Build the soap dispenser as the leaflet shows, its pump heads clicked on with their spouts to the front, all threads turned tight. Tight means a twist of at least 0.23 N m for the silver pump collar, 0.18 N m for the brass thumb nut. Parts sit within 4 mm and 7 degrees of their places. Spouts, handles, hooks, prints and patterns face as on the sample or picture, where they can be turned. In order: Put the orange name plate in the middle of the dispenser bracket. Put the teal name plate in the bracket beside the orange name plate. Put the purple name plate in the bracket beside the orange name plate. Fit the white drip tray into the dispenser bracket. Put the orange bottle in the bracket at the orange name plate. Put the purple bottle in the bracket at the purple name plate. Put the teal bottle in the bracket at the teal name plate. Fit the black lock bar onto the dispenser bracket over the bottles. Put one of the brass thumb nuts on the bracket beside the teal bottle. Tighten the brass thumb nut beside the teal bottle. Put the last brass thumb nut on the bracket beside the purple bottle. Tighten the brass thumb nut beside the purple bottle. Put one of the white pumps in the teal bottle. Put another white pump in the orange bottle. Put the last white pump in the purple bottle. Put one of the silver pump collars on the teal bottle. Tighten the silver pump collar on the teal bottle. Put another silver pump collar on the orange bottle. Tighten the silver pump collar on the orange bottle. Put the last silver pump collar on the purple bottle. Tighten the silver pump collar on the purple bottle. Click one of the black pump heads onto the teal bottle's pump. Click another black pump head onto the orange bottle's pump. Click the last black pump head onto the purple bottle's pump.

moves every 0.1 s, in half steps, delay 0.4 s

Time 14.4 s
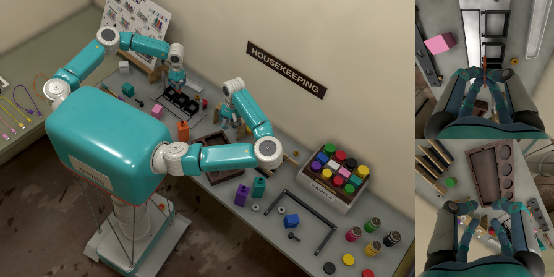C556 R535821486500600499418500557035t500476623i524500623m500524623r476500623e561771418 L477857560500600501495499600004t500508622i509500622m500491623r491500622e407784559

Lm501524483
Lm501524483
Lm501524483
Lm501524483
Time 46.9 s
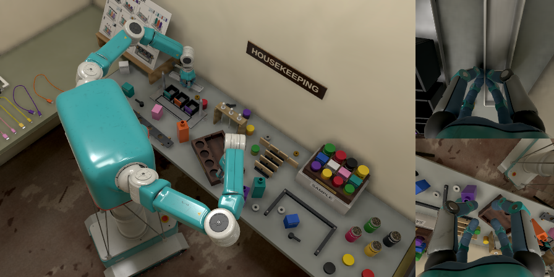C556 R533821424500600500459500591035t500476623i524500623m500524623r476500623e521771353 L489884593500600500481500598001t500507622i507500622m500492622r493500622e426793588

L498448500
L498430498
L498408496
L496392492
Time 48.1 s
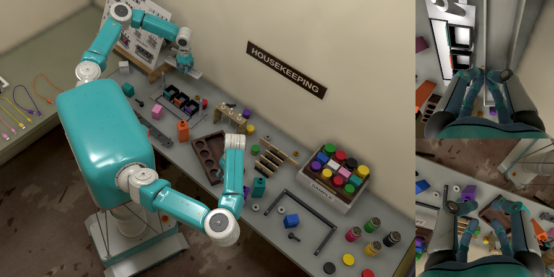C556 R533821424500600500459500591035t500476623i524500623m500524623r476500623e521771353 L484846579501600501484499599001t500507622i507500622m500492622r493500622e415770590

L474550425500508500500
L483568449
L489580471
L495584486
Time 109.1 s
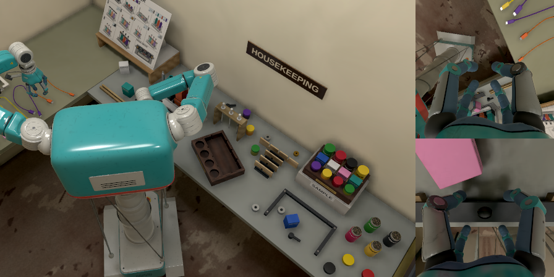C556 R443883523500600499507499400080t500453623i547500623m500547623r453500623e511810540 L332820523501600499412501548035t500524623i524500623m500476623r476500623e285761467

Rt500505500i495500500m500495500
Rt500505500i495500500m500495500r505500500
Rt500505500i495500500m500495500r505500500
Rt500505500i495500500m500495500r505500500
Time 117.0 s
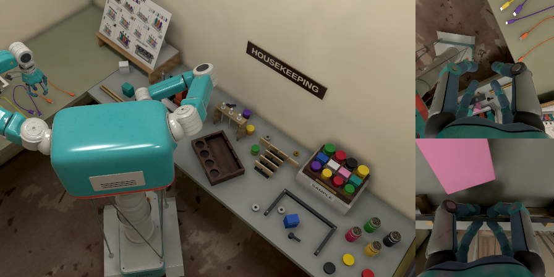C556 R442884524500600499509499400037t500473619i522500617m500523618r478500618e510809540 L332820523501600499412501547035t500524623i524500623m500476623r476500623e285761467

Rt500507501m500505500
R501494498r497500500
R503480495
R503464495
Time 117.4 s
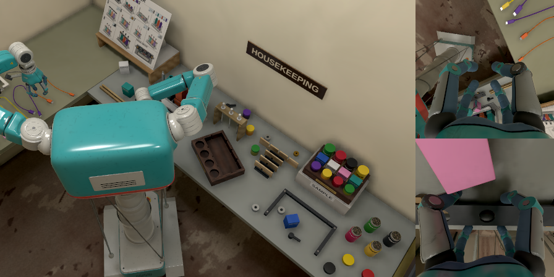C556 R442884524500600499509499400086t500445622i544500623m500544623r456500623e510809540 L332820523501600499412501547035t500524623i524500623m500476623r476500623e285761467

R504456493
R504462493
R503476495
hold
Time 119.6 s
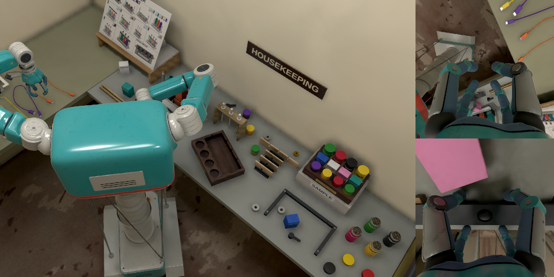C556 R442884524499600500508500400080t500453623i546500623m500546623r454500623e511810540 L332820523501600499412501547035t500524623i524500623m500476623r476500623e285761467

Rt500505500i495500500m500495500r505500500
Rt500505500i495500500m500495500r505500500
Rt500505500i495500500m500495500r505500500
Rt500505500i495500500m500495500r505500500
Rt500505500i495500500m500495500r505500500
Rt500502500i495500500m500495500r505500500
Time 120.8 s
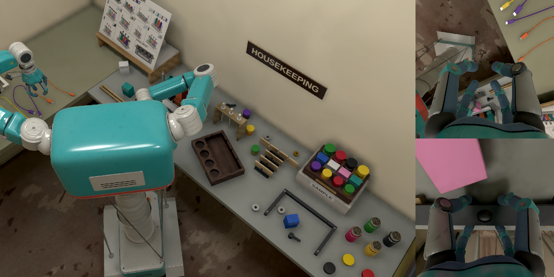C556 R442884524499600500508500400058t500464623i536500623m500536623r464500623e511810540 L332820523501600499412501547035t500524623i524500623m500476623r476500623e285761467

Rt500509498i488500496m500491498r509500498
Rt500508499i488500496m500493500r507500500
Rt500504499i492500497m500496500r506500499
Rt500499500i501500500m500499499r501500499
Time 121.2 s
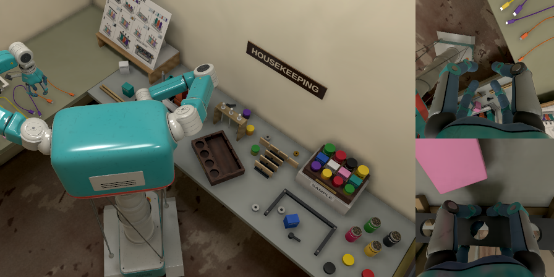C556 R442884524499600500508500400007t500487616i511500615m500507613r492500613e511810540 L332820523501600499412501547035t500524623i524500623m500476623r476500623e285761467

Rt500496500i505500500m500502498r498500498
Rt500495500i507500500m500503498r497500498
Rt500494500i507500501m500504499r496500499
Rt500495500i506500501m500505500r495500500
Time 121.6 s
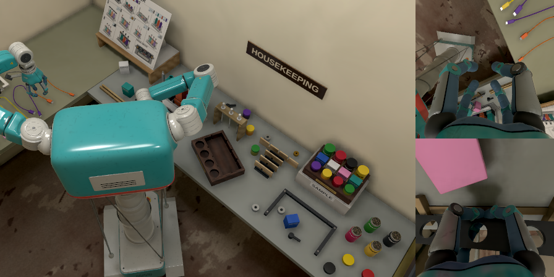C556 R442884524499600500508500400004t500489616i507500615m500507615r492500615e511810540 L332820523501600499412501547035t500524623i524500623m500476623r476500623e285761467

Rt500482505i521500506m500519507r481500507
Rt500473506i536500506m500531509r468500509
Rt500475505i537500504m500531508r469500507
Rt500484502i520500502m500526504r479500503
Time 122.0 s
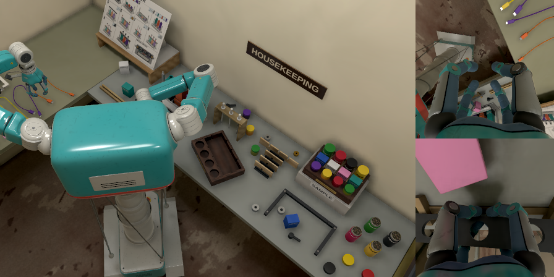C556 R442884524499600500508500400014t500483616i514500616m500510613r489500614e511810540 L332820523501600499412501547035t500524623i524500623m500476623r476500623e285761467

Rt500493501i505500500m500514501r487500501
Ri498500501m500506501r495500501
R499494498m500501500
R499480498t500499500
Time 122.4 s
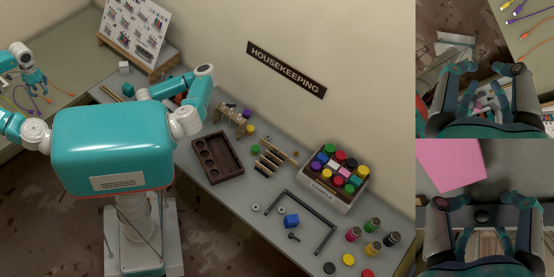C556 R442884524499600500508500400072t500457623i549500622m500541623r458500622e511810540 L332820523501600499412501547035t500524623i524500623m500476623r476500623e285761467

R500464500
R500456500
R499460498
R499476498
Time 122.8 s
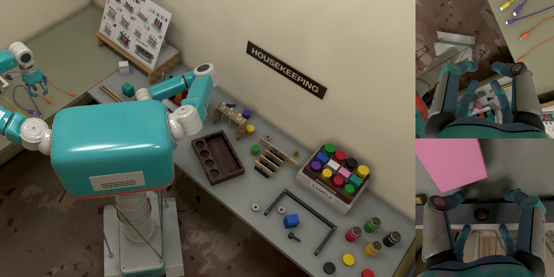C556 R442881524499600500508500400080t500454623i547500623m500547623r453500623e511809540 L332821523501600499412501547035t500524623i524500623m500476623r476500623e285761467

hold
hold
R499514504499496498500
R498530507499494498500
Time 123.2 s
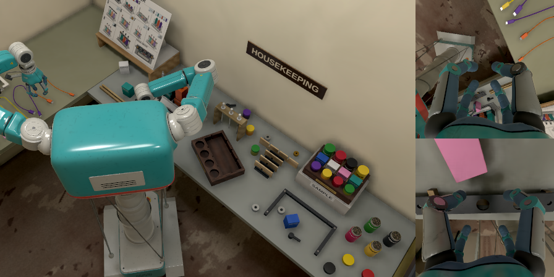C556 R442875524499600500507500400081t500453623i547500623m500547623r453500623e511804541 L332820523501600499412501547035t500524623i524500623m500476623r476500623e285761467

R497534505
R500530500500498500500
R499518498
hold
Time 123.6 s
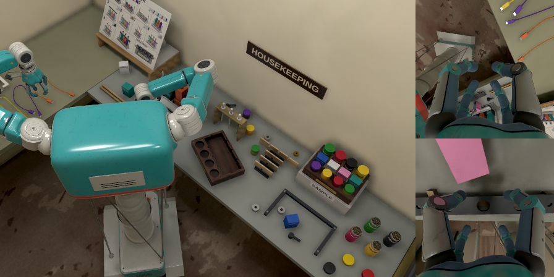C556 R442879525500600500510500401081t500453623i547500623m500547623r453500623e510806541 L332821523501600499412501547035t500524623i524500623m500476623r476500623e285761467

hold
Rt500504500i496500500m500496500r504500500
R502498499t500505500i495500500m500495500r505500500
Rt500505500m500495500r505500500
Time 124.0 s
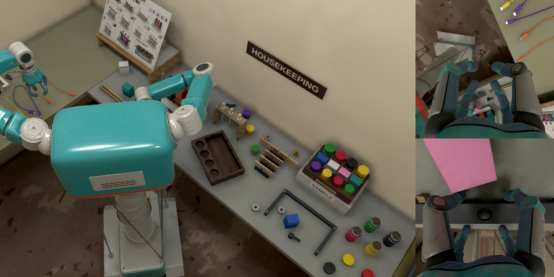C556 R442883525500600500511500401081t500453623i547500623m500547623r453500623e510809540 L332820523501600499412501547035t500524623i524500623m500476623r476500623e285761467

Rt500505500i495500500m500495500r505500500
R499498498t500505500i495500500m500495500r505500500
Rt500505500i495500500m500495500r505500500
Rt500505500i495500500m500495500r505500500
Rt500505500i495500500m500495500r505500500
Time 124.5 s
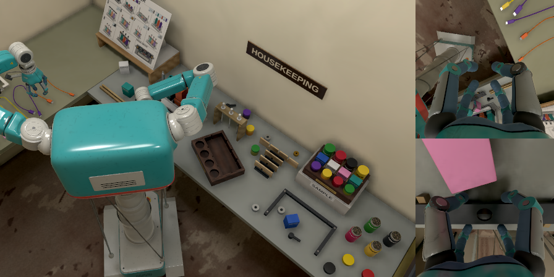C556 R442883525500600500511500401070t500459623i542500623m500542623r458500623e510809540 L332820523501600499412501547035t500524623i524500623m500476623r476500623e285761467

Rt500501500i495500500m500495500r502500500
Rt500504499i494500499m500495499r506500499
Rt500512497i483500495m500483496r518500495
Rt500520493i473500489m500473490r529500489
Rt500522492i470500488m500470488r530500488
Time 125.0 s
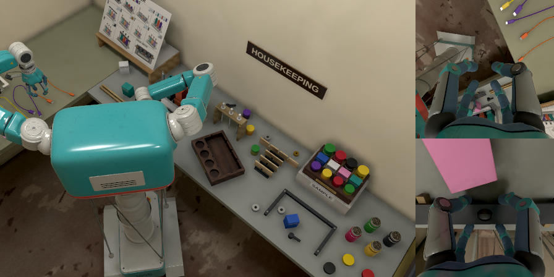C556 R442883525500600500511500401058t500465623i536500623m500536623r464500623e510809540 L332820523501600499412501547035t500524623i524500623m500476623r476500623e285761467

hold
Rt500520493i472500489m500472489
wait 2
R500482500
R502464499
R502442501
R502424508500504500500e508446506
R501414516500522500500
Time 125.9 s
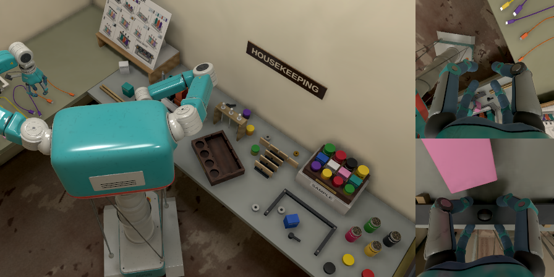C556 R442882525500600500511500401055t500466622i534500622m500534623r466500623e510808540 L332821523501600499412501547035t500524623i524500623m500476623r476500623e285761467

R501414525500544500500
R505424530500568500500
R504436534500588500500
R503444537500596500500
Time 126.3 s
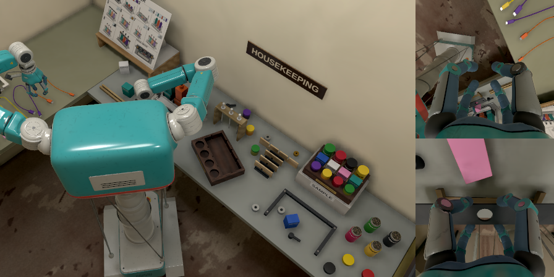C556 R442864528500600500499500400055t500466622i534500622m500534623r466500623e512798541 L332821523501600499412501547035t500524623i524500623m500476623r476500623e285761467

R504446541500596500500
R504446543500598500500
R505446544502596499500e506464498
R503446545502596499500
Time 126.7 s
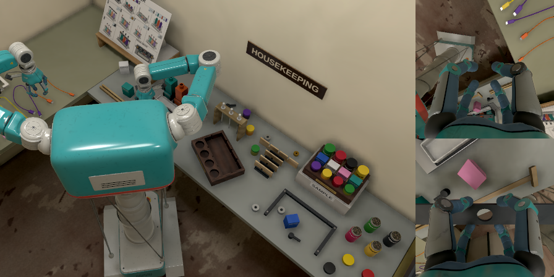C556 R443851536500600500437499422055t500466622i534500622m500534623r466500623e515790541 L332821523501600499412501548035t500524623i524500623m500476623r476500623e285761467

R503448545500596500500
R505448544500598500500
R505448544500598500500
R503446545502596499500
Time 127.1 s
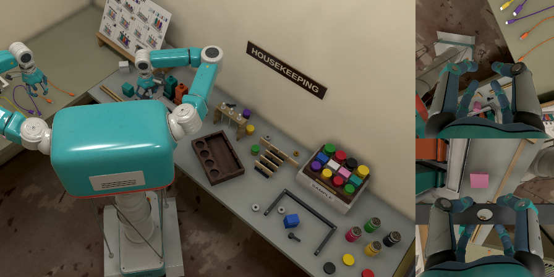C556 R444839547500600500401500485055t500466622i534500622m500534623r466500623e516783540 L332821523501600499412501548035t500524623i524500623m500476623r476500623e285761467

R502448543502594499500
R504450541502590499500e491466497
R505456536500578500500
R504466526500558500500
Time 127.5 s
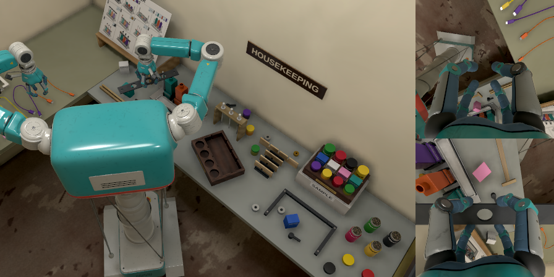C556 R445828557500600500417500556055t500466622i534500622m500534623r466500623e515778540 L332820523501600499412501547035t500524623i524500623m500476623r476500623e285761467

R500480515502536499500
R500488506502516501500
R500494500500504500500
hold
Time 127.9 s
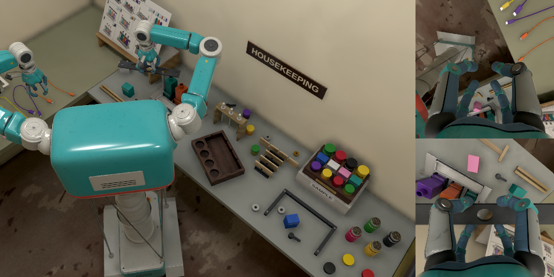C556 R446821564500600500457500590055t500466622i534500622m500534623r466500623e514772539 L332820523501600499412501548035t500524623i524500623m500476623r476500623e285761467

R499498498500500500500
B500500499
B502500491
B506500476
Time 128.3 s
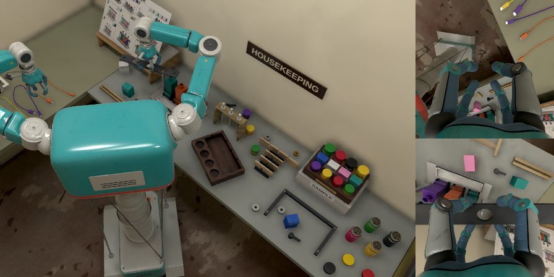C556 R446820565500600500461500592055t500466622i534500622m500534623r466500623e513771539 L332820523501600499412501547035t500524623i524500623m500476623r476500623e285761467

R502498499 B510499459
R504498501 L503498503 B513498446
B516497439
B517495438
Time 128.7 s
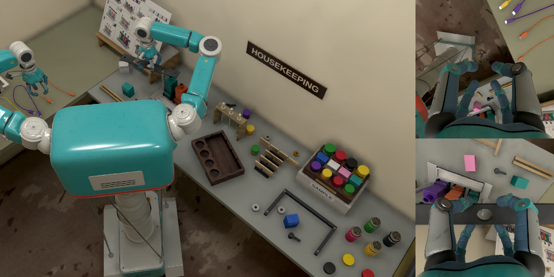C556 R448820565500600500463500593055t500466622i534500622m500534623r466500623e515771538 L333820527501600499413501550035t500524623i524500623m500476623r476500623e285761473

B517493445
B515491456
B512488472
B508486488
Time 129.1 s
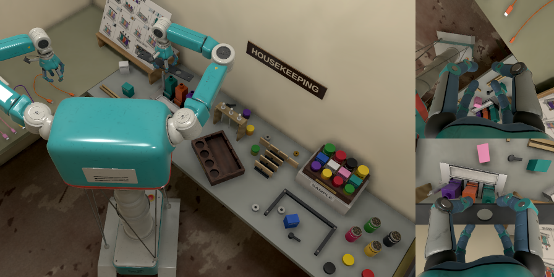C556 R470820565500600500483500598055t500466622i534500622m500534623r466500623e530771525 L350820551501600499425501566035t500524623i524500623m500476623r476500623e292761507

R496496498 L496496495 B503485503
L495496494
hold
Ri472499490m499472489r529499489
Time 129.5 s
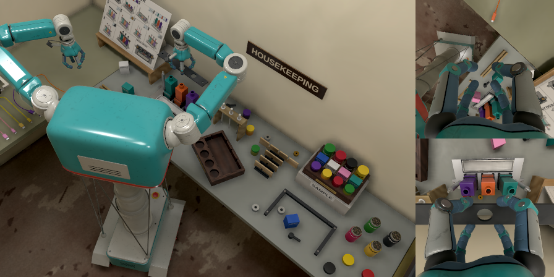C556 R485820564500600500496500600055t500466622i534500622m500534623r466500623e538771515 L363821567500600499435501576035t500524623i524500623m500476623r476500623e300761531

Ri472499490m499472489r529499489
Ri472499490m499472489r529499489
Ri472499489m499472488r529499488
Ri472499489m499472488r529499488
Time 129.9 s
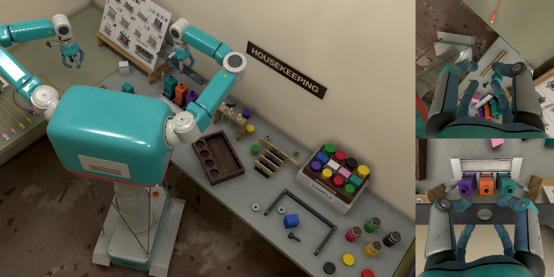C556 R483820565500600500495500600055t500466622i534500622m500534623r466500623e537771517 L362820565501600499434501575035t500524623i524500623m500476623r476500623e299761529

Ri472499489m499472488r529499488
Ri472499489m499472489r528499489
Ri472499489m499472489r528499489 B500500500
R499510498i472499489m499472489r528499489
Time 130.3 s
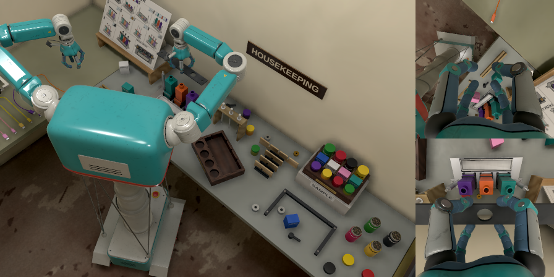C556 R483820565500600500495500600055t500466622i534500623m500534622r466500623e537771517 L362820565501600499434501575035t500524623i524500623m500476623r476500623e299761529

R498530501i472499489m499472489r529499489
R496554498501498502500i472499489m499472489r529499489
R497574500i472499489m499472489r529499489
R500586503i472499489m499472489r528499489
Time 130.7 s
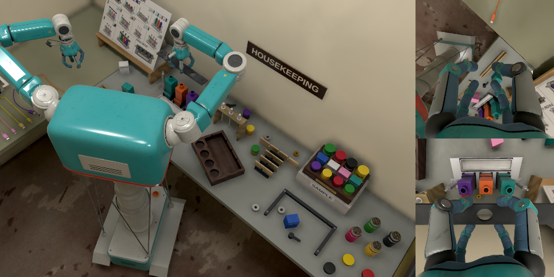C556 R483821566500600500495500600055t500466622i534500623m500534622r466500623e537772518 L362821566501600499434501575035t500524623i524500623m500476623r476500623e299761529

R500584503i472499489m499472489r528499489 L501498502
R497564500i472499489m499472489r528499489
R499542498i472499489m499472489r529499489
R500520497i472499489m499472489r529499489
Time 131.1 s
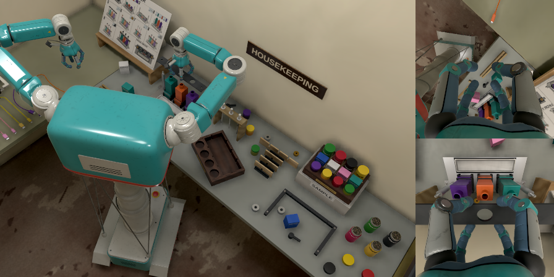C556 R482840566499600500494500600055t500466622i534500623m500534622r466500623e538781519 L362821566501600499434501575035t500524623i524500623m500476623r476500623e299761529

R499504498i472499489m499472489r528499489
R499498498i472499489m499472489r528499489
Ri472499489m499472489r528499489
Ri472499489m499472489r529499489
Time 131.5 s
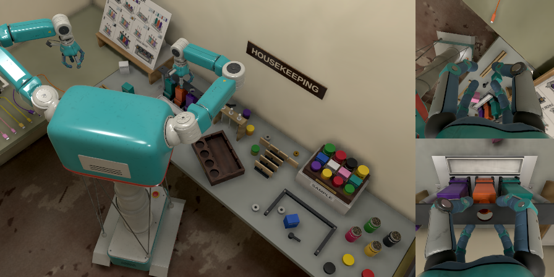C556 R482849566499600500494500600055t500466622i534500623m500534622r466500623e538787520 L362820565501600499434501575035t500524623i524500623m500476623r476500623e299761529

R500500497i472499489m499472489r529499489
R502504499i472499489m498472489r528499489
R502506499i472499489m498472489r528499489e500498500
R499508498i472499489m498472489r528499489
